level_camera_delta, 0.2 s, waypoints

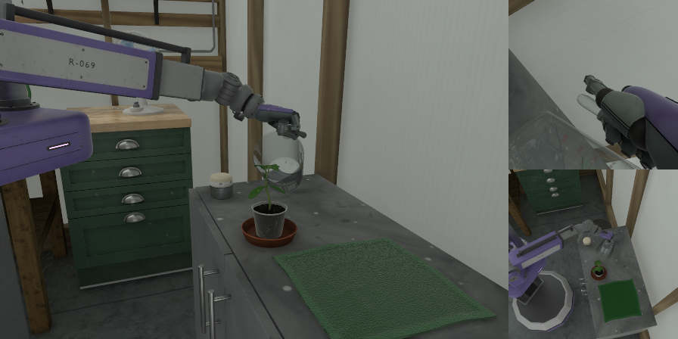R 102 238 931, 34 85 -41, 94 -29 19, 0, tips 64 96 79, 21 30 62, 5 27 57, -11 24 49, -26 33 63. Camera 1183, 0 30 95, 100 0 0

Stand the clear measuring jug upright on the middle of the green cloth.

R499504493504502500500t499500500i500501498m500502498r500501498l499500499
